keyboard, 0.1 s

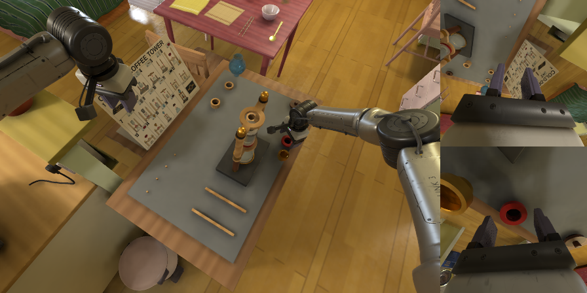R 286 782 434, 0 100 1, -37 -1 93, 70. L -236 417 330, 0 100 0, -97 0 26, 33. Base. Head -15 63. Camera 834, 0 89 45, 100 0 0

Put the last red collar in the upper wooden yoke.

R> f3
